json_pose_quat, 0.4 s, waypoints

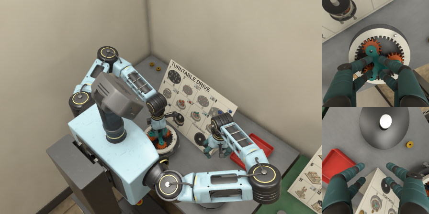R 393 -190 150, 0 0 -100, -71 70 0, 46, tips 19 -31 131, 19 31 131, -19 31 131, -19 -31 131. L 311 82 112, 0 1 -100, -50 -86 0, 9, tips 20 12 129, 19 -13 130, -19 -13 129, -19 13 130. Base. Camera -205 -506 1310, 42 45 -79, 70 -71 -4
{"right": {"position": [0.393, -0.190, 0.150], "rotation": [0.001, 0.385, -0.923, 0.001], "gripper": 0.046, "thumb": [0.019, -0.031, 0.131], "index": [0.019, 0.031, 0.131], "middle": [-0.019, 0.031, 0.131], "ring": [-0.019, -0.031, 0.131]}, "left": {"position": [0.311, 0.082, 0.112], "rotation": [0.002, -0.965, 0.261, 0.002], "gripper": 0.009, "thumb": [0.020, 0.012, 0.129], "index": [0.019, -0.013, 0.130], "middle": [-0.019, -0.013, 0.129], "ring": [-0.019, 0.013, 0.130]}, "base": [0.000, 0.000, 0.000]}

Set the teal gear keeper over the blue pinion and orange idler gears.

{"left": {"position": [0.311, 0.082, 0.101], "gripper": 0.000, "thumb": [0.018, -0.003, 0.122], "index": [0.019, 0.013, 0.115], "middle": [-0.019, 0.011, 0.116], "ring": [-0.019, -0.011, 0.116]}}
